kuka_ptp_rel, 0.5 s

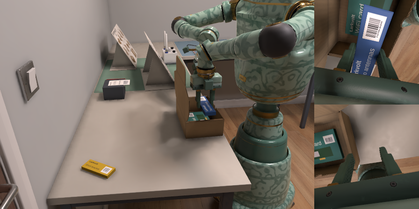R joints 81 24 -95 127 98 -116 149, 355 -61 936, 24 -3 -97, -12 -99 0, 50. L joints 96 39 -109 116 107 -88 8, 400 154 920, -1 1 -100, -99 12 1, 41. Torso joints 349. Base. Camera 781 1018 1370, -19 -88 -43, -97 23 -4

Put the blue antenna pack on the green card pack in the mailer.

L: PTP_REL {A1 -0.59, A2 -9.36, A3 0.31, A4 -3.58, A5 0.78, A6 -0.19, A7 5.40}
L: GRIP(38.7)
